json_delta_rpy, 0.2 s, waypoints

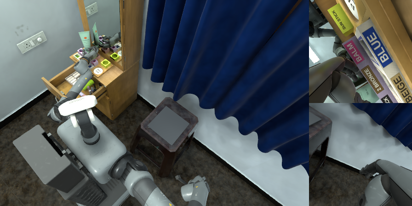R 338 -469 132, 0 0 -100, 97 -25 0, 96, tips 17 -13 122, 29 106 123, 6 107 125, -18 107 121. L 501 692 222, 35 92 -14, -93 36 5, 58, tips 16 -10 124, 27 -83 125, 6 -85 125, -13 -40 67. Base. Camera -47 -330 1365, 43 28 -86, 68 -72 11

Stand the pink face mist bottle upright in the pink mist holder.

{"right": {"position": {"x": 0.1, "y": 0.7, "z": 0.4}, "rotation": {"roll": 0.0, "pitch": 0.0, "yaw": 0.7}}, "left": {"position": {"x": -10.1, "y": -12.5, "z": 4.7}, "rotation": {"roll": -4.7, "pitch": 0.2, "yaw": 1.5}, "thumb": {"thumb_x": 0.1, "thumb_y": -0.1, "thumb_z": 0.0}, "index": {"index_x": 0.4, "index_y": 0.4, "index_z": 0.0}, "middle": {"middle_x": 0.0, "middle_y": 1.0, "middle_z": 0.0}, "ring": {"ring_x": -0.1, "ring_y": 0.1, "ring_z": 0.1}}, "base": {"forward": 0.0, "left": 0.0, "turn_left": 0.1}}
